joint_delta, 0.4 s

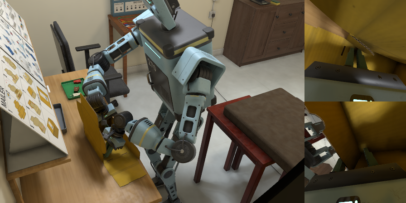R joints 76 7 -86 82 84 -98 -14, 343 4 850, -41 -8 -91, 91 -4 -41, 51. L joints 42 38 -53 117 -157 86 -104, 442 186 842, 45 0 -89, 29 -95 14, 10. Torso joints 489. Base. Camera 685 1110 1883, -37 -71 -61, -90 43 5

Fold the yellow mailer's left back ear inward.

R488490502450526490459500 L565502521531610589423503 T499 B500500500
